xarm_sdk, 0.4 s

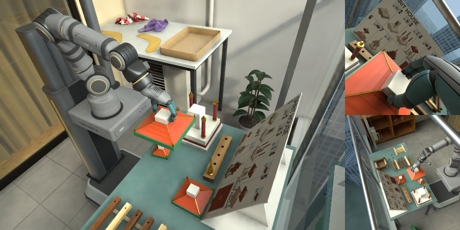R 451 -75 244, 0 -1 -100, 100 3 0, 40, tips 13 13 104, 18 65 105, 3 65 105. Camera 784 -498 708, -44 62 -66, 85 52 -8
arm.set_servo_cartesian([451.1, -74.6, 243.5, -180.0, 0.5, 91.6])
arm.set_gripper_position(417)
arm.move_thumb(12.9, 12.7, 104.3)
arm.move_index(17.9, 64.6, 105.3)
arm.move_middle(3.3, 65.0, 104.9)

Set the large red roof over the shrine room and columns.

arm.set_servo_cartesian([463.2, 40.8, 284.6, -180.1, 0.2, 90.8])
arm.set_gripper_position(263)
arm.move_thumb(13.6, 24.3, 102.5)
arm.move_index(17.6, 56.9, 104.2)
arm.move_middle(3.4, 60.3, 103.9)
